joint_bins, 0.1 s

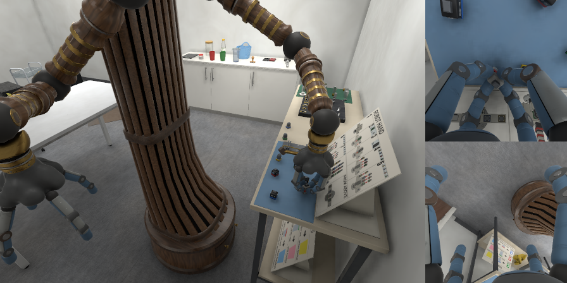R joints -13 -52 75 128 52 -102 -129, 50 -640 980, 0 0 -100, 0 100 0, 195, tips 0 -110 179, 109 0 179, 0 109 179, -109 0 179. L joints 8 60 -101 72 63 -72 29, 626 -100 822, 0 1 -100, -74 67 0, 12, tips 0 15 178, 20 1 178, 0 -16 179, -19 0 179. Torso joints 503. Base. Camera 581 -784 1448, -37 74 -56, 90 43 -3

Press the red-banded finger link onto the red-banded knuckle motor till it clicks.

128 128 128 128 128 128 128 255 128 128 128 128 128 128 128 128 128 128 128 128 136 131 127 139 129 124 133 0 128 128 128 128 128 128 128 129 127 129 128 127 128 128 128 128
